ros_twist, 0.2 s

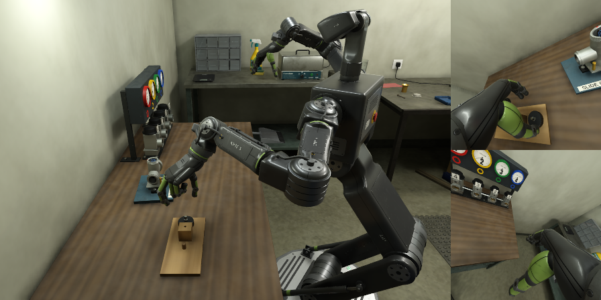R 436 -173 302, 0 0 -100, 100 0 0, 96, tips 15 -12 123, 21 106 124, 4 106 125, -13 107 122, -28 104 102. L 304 557 98, 0 0 -100, -54 -84 0, 69, tips 15 -5 125, 24 -89 126, 6 -88 126, -10 -40 66, -22 -39 59. Base. Camera -254 1115 631, 52 -73 -44, -82 -57 -1

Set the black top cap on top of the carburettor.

right_twist: {linear: {x: 0.000, y: 0.000, z: 0.000}, angular: {x: 0.00, y: 0.00, z: 0.00}}
right_gripper: {position: 0.096}
right_thumb: {thumb_x: 0.000, thumb_y: 0.000, thumb_z: 0.000}
right_index: {index_x: 0.000, index_y: 0.000, index_z: 0.000}
right_middle: {middle_x: 0.000, middle_y: 0.000, middle_z: 0.000}
right_ring: {ring_x: 0.000, ring_y: 0.000, ring_z: 0.000}
right_little: {little_x: 0.000, little_y: 0.000, little_z: 0.000}
left_twist: {linear: {x: -0.079, y: 0.032, z: -0.087}, angular: {x: 0.00, y: -0.01, z: 0.15}}
left_gripper: {position: 0.068}
left_thumb: {thumb_x: 0.000, thumb_y: 0.000, thumb_z: 0.000}
left_index: {index_x: 0.000, index_y: 0.000, index_z: 0.000}
left_middle: {middle_x: 0.000, middle_y: 0.000, middle_z: 0.000}
left_ring: {ring_x: 0.000, ring_y: 0.000, ring_z: 0.000}
left_little: {little_x: 0.000, little_y: 0.000, little_z: 0.000}
cmd_vel: {linear: {x: 0.000, y: 0.000}, angular: {z: 0.00}}
